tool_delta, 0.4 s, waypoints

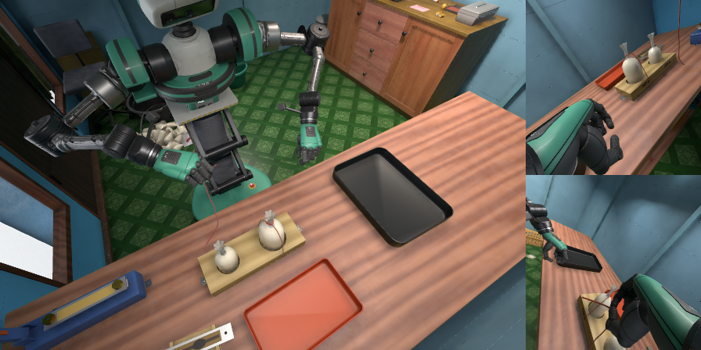R -181 517 385, 35 93 2, 91 -34 -23, 0, tips 18 39 107, 19 50 108, 7 45 63, -10 43 56, -22 42 51. L 101 685 578, -19 96 -19, -14 17 98, 4, tips 18 -33 107, 18 -61 108, 6 -43 74, -10 -40 66, -21 -39 59. Base. Camera 796, -4 80 60, 100 5 0

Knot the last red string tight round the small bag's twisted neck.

R588518632502501466500t501508496i502492494m500500500r500500500l501499501 L506499504500500499501i500500500m500500501r500500500l500500500 B500500500
